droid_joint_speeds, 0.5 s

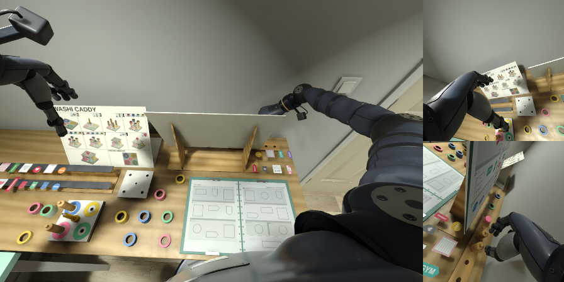R joints 55 65 -71 66 121 -62 -81, 529 -433 152, -1 1 -100, 42 91 0, 30, tips 15 25 125, 23 69 125, 7 69 125, -10 40 66, -21 39 59. L joints 103 51 -72 123 77 -97 69, 474 172 496, 0 0 -100, -100 0 0, 96, tips 15 12 123, 21 -106 124, 4 -106 125, -13 -107 122, -28 -104 102. Torso joints 847. Base. Head -20 52. Camera 121 -26 731, 58 -21 -79, -34 -94 0

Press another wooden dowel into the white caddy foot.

[-0.07, -0.07, 0.02, -0.14, 0.03, 0.01, -0.11, 0.69, 0.000, 0.000, 0.000, 0.000, 0.000, 0.000, 0.000, 0.000, 0.000, 0.000, 0.000, 0.000, 0.000, 0.000, 0.000, 0.00, 0.00, 0.00, 0.00, 0.00, 0.00, 0.00, 0.00, 0.000, 0.000, 0.000, 0.000, 0.000, 0.000, 0.000, 0.000, 0.000, 0.000, 0.000, 0.000, 0.000, 0.000, 0.000, 0.000, 0.000, 0.000, 0.000, 0.00, 0.00]
